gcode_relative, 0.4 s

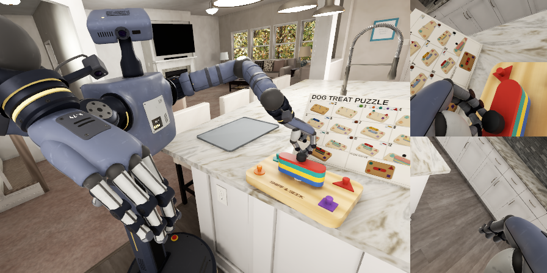R 368 -438 1233, 0 0 -100, 100 0 0, 96, tips 15 -12 123, 21 106 124, 4 106 125, -13 107 122, -28 104 102. L 618 92 1050, 0 0 -100, -96 -28 0, 0, tips 11 -48 118, 24 -63 125, 6 -59 124, -10 -43 56, -22 -42 51. Base. Camera 540 -584 1409, -35 85 -40, 94 34 -9

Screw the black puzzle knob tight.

T2 G91 G1 X0.0 Y0.3 Z-0.1 A-0.2 B0.0 C-32.8 S9.4
T2 M100 (thumb) -0.1 5.2 1.4
T2 M100 (index) 1.0 -2.2 1.1
T2 M100 (middle) 0.0 -3.2 0.9
T2 M100 (ring) -0.2 1.3 3.6
T2 M100 (little) 0.5 1.0 2.3
